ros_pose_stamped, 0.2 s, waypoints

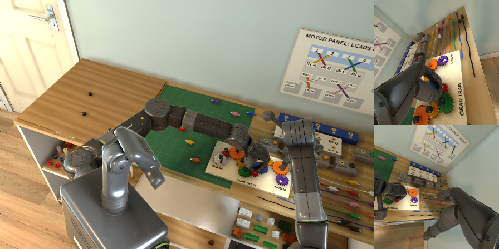R 565 -217 324, 0 0 -100, 100 0 0, 96, tips 15 -12 123, 21 106 124, 4 106 125, -13 107 122, -28 104 102. L 631 -77 58, 0 0 -100, -83 56 0, 11, tips 15 -34 124, 23 -60 125, 6 -61 125, -10 -43 56, -22 -42 51. Base. Camera -91 -409 1058, 48 50 -72, 75 -66 4
right_pose: {position: {x: 0.5646, y: -0.2172, z: 0.3236}, orientation: {x: -0.708, y: -0.707, z: 0.000, w: 0.002}}
right_gripper: {position: 0.0960}
right_thumb: {thumb_x: 0.0149, thumb_y: -0.0120, thumb_z: 0.1231}
right_index: {index_x: 0.0211, index_y: 0.1056, index_z: 0.1242}
right_middle: {middle_x: 0.0039, middle_y: 0.1063, middle_z: 0.1253}
right_ring: {ring_x: -0.0125, ring_y: 0.1067, ring_z: 0.1216}
right_little: {little_x: -0.0281, little_y: 0.1044, little_z: 0.1022}
left_pose: {position: {x: 0.6307, y: -0.0769, z: 0.0584}, orientation: {x: 0.471, y: -0.882, z: 0.001, w: 0.002}}
left_gripper: {position: 0.0109}
left_thumb: {thumb_x: 0.0149, thumb_y: -0.0342, thumb_z: 0.1240}
left_index: {index_x: 0.0233, index_y: -0.0598, index_z: 0.1252}
left_middle: {middle_x: 0.0061, middle_y: -0.0605, middle_z: 0.1250}
left_ring: {ring_x: -0.0103, ring_y: -0.0431, ring_z: 0.0561}
left_little: {little_x: -0.0221, little_y: -0.0422, little_z: 0.0507}
base: {forward: 0.0000, left: 0.0000, turn_left: 0.000}

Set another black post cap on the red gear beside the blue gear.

right_pose: {position: {x: 0.5645, y: -0.2171, z: 0.3238}, orientation: {x: -0.707, y: -0.707, z: 0.000, w: 0.002}}
left_pose: {position: {x: 0.6309, y: -0.0772, z: 0.0533}, orientation: {x: 0.471, y: -0.882, z: 0.001, w: 0.002}}
left_gripper: {position: 0.0000}
left_thumb: {thumb_x: 0.0146, thumb_y: -0.0412, thumb_z: 0.1220}
left_index: {index_x: 0.0234, index_y: -0.0572, index_z: 0.1239}
left_middle: {middle_x: 0.0060, middle_y: -0.0558, middle_z: 0.1231}
left_ring: {ring_x: -0.0106, ring_y: -0.0426, ring_z: 0.0559}
left_little: {little_x: -0.0217, little_y: -0.0422, little_z: 0.0506}
base: {forward: 0.0002, left: -0.0001, turn_left: 0.000}
